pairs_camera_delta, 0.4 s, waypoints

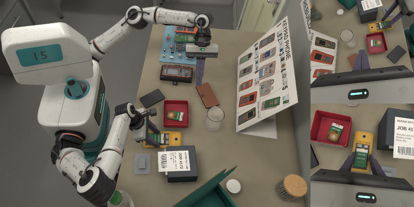R 6 154 1116, 45 48 76, -1 85 -53, 55. L 190 -91 1102, -1 90 44, -100 -4 7, 0. Base. Camera 1053, -3 -53 -85

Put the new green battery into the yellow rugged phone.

R: position x=-1 y=-4 z=-7 rotation rx=-0.1 ry=-0.2 rz=+0.1 grip=-40 | L: position x=+0 y=+0 z=+0 grip=+5 | base forward=+0 left=+0 turn_left=+0.0
